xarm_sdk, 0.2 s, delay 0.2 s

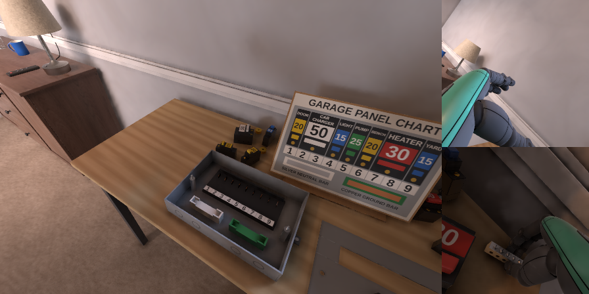R 414 -725 18, 16 -6 -99, 92 -35 17, 7, tips 15 35 124, 24 57 125, 7 57 125, -9 40 61, -21 39 55. L 414 397 382, 72 -70 -4, -65 -64 -40, 96, tips 15 12 123, 21 -106 124, 4 -106 125, -13 -107 122, -28 -104 102. Base. Camera 129 -5 534, 73 -5 -68, -6 -100 1
right.set_servo_cartesian([414.1, -724.6, 18.4, 170.4, 0.2, 69.4])
right.set_gripper_position(62)
right.move_thumb(15.2, 34.8, 124.1)
right.move_index(23.7, 56.6, 125.2)
right.move_middle(6.9, 57.0, 125.1)
right.move_ring(-9.4, 39.9, 60.8)
right.move_little(-20.8, 39.2, 54.9)
left.set_servo_cartesian([413.7, 396.5, 381.9, -95.5, -66.1, -129.3])
left.set_gripper_position(850)
left.move_thumb(15.0, 12.0, 123.1)
left.move_index(21.1, -105.6, 124.2)
left.move_middle(4.0, -106.2, 125.3)
left.move_ring(-12.6, -106.9, 121.5)
left.move_little(-28.1, -104.4, 102.2)
base.move(0.0, 0.0, 0.0)

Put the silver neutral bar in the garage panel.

right.set_servo_cartesian([413.9, -725.4, 19.5, 170.4, 0.2, 69.4])
right.set_gripper_position(0)
right.move_thumb(16.8, 51.7, 118.2)
right.move_index(22.0, 47.9, 122.0)
right.move_middle(6.1, 49.8, 121.5)
right.move_ring(-10.4, 40.9, 57.5)
right.move_little(-21.0, 40.2, 51.9)
left.set_servo_cartesian([413.7, 396.6, 381.8, -95.4, -66.1, -129.3])
base.move(0.1, -0.2, 0.0)
